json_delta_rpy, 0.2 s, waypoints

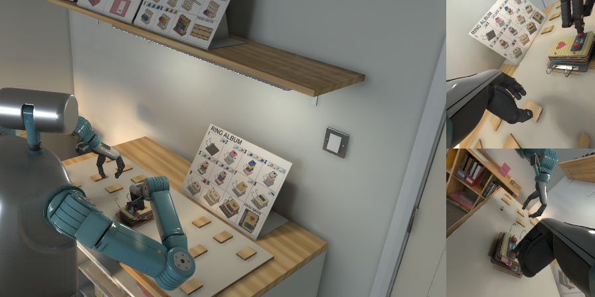R 416 -44 76, 6 21 -98, 25 94 22, 0, tips 21 44 80, 17 48 124, 6 43 74. L 458 189 92, 0 0 -100, -89 46 0, 34, tips 14 -22 125, 23 -71 126, 7 -72 125. Base. Camera -363 -1175 1005, 65 62 -44, 71 -70 8

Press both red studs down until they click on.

{"right": {"position": {"x": -0.6, "y": -1.9, "z": -11.6}, "rotation": {"roll": -0.9, "pitch": 0.5, "yaw": 0.0}, "thumb": {"thumb_x": 0.6, "thumb_y": 0.1, "thumb_z": 0.0}, "index": {"index_x": -0.5, "index_y": 2.5, "index_z": 1.0}, "middle": {"middle_x": 0.4, "middle_y": 0.0, "middle_z": 0.7}}, "left": {"position": {"x": 1.1, "y": 0.0, "z": -0.8}, "rotation": {"roll": 0.0, "pitch": 0.1, "yaw": 0.0}, "thumb": {"thumb_x": 0.2, "thumb_y": 0.1, "thumb_z": 0.0}, "index": {"index_x": 0.0, "index_y": -0.1, "index_z": 0.0}, "middle": {"middle_x": 0.0, "middle_y": -0.1, "middle_z": 0.0}}, "base": {"forward": 0.0, "left": -0.1, "turn_left": 0.0}}
